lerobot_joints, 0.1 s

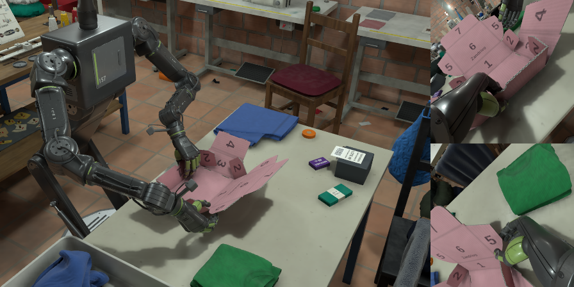R joints 57 39 -65 57 106 -48 57, 623 -194 104, -1 93 -37, 70 -26 -67, 26, tips 15 27 124, 21 67 125, 4 68 125, -12 68 122, -28 70 109. L joints 29 30 -70 115 4 -69 61, 389 20 20, 6 -11 -99, -95 30 -9, 0, tips 17 -41 123, 21 -54 124, 4 -51 123, -13 -50 122, -28 -52 109. Torso joints 437. Base. Camera 1168 -1151 1059, -41 73 -54, 87 50 2
{"right_j1.pos": 57.0, "right_j2.pos": 39.1, "right_j3.pos": -64.9, "right_j4.pos": 56.7, "right_j5.pos": 106.0, "right_j6.pos": -48.2, "right_j7.pos": 56.6, "right_grip.pos": 27, "right_thumb_x.pos": 15.4, "right_thumb_y.pos": 27.1, "right_thumb_z.pos": 123.8, "right_index_x.pos": 20.7, "right_index_y.pos": 67.4, "right_index_z.pos": 125.3, "right_middle_x.pos": 3.9, "right_middle_y.pos": 68.3, "right_middle_z.pos": 124.9, "right_ring_x.pos": -12.5, "right_ring_y.pos": 67.6, "right_ring_z.pos": 121.9, "right_little_x.pos": -28.0, "right_little_y.pos": 70.2, "right_little_z.pos": 109.0, "left_j1.pos": 29.3, "left_j2.pos": 30.2, "left_j3.pos": -70.4, "left_j4.pos": 115.2, "left_j5.pos": 4.3, "left_j6.pos": -68.6, "left_j7.pos": 61.5, "left_grip.pos": 0, "left_thumb_x.pos": 16.7, "left_thumb_y.pos": -40.7, "left_thumb_z.pos": 123.0, "left_index_x.pos": 20.6, "left_index_y.pos": -53.7, "left_index_z.pos": 124.4, "left_middle_x.pos": 4.2, "left_middle_y.pos": -51.1, "left_middle_z.pos": 123.2, "left_ring_x.pos": -12.7, "left_ring_y.pos": -50.5, "left_ring_z.pos": 121.8, "left_little_x.pos": -27.9, "left_little_y.pos": -52.3, "left_little_z.pos": 109.4, "t1.pos": 436.5, "forward.pos": 0.0, "left.pos": 0.0, "turn_left.pos": 0.0}

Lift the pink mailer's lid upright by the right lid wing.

{"right_j1.pos": 56.1, "right_j2.pos": 41.7, "right_j3.pos": -66.5, "right_j4.pos": 66.7, "right_j5.pos": 100.2, "right_j6.pos": -41.5, "right_j7.pos": 60.5, "right_grip.pos": 20, "right_thumb_x.pos": 15.4, "right_thumb_y.pos": 30.1, "right_thumb_z.pos": 123.8, "right_index_x.pos": 20.6, "right_index_y.pos": 62.4, "right_index_z.pos": 125.3, "right_middle_x.pos": 3.9, "right_middle_y.pos": 64.3, "right_middle_z.pos": 124.9, "right_ring_x.pos": -12.5, "right_ring_y.pos": 62.8, "right_ring_z.pos": 121.9, "right_little_x.pos": -28.0, "right_little_y.pos": 65.2, "right_little_z.pos": 109.0, "left_j1.pos": 28.6, "left_j2.pos": 29.6, "left_j3.pos": -71.1, "left_j4.pos": 113.1, "left_j5.pos": 4.1, "left_j6.pos": -67.6, "left_j7.pos": 61.5, "left_grip.pos": 0, "left_thumb_x.pos": 19.0, "left_thumb_y.pos": -65.4, "left_thumb_z.pos": 111.5, "left_index_x.pos": 19.9, "left_index_y.pos": -40.0, "left_index_z.pos": 118.6, "left_middle_x.pos": 4.5, "left_middle_y.pos": -46.7, "left_middle_z.pos": 121.6, "left_ring_x.pos": -12.6, "left_ring_y.pos": -51.0, "left_ring_z.pos": 121.6, "left_little_x.pos": -27.9, "left_little_y.pos": -52.2, "left_little_z.pos": 109.4, "t1.pos": 436.1, "forward.pos": 0.1, "left.pos": 0.1, "turn_left.pos": 0.0}
